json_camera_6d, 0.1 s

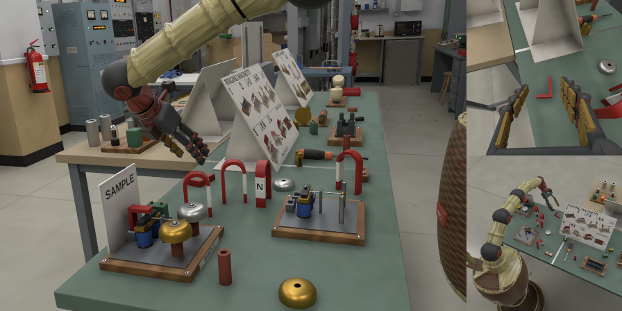R -112 -8 1038, 41 52 75, 84 11 -54, 66. Base. Camera 400, -5 -95 -31
{"arm": {"position": [-0.112, -0.008, 1.038], "rotation": [0.360, -0.846, 0.394, 0.837, 0.106, -0.538], "gripper": 0.066}, "base": [0.000, 0.000, 0.000]}

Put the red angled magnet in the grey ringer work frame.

{"arm": {"position": [-0.110, 0.018, 1.045], "rotation": [0.360, -0.867, 0.345, 0.832, 0.132, -0.539], "gripper": 0.066}, "base": [0.000, 0.000, 0.000]}
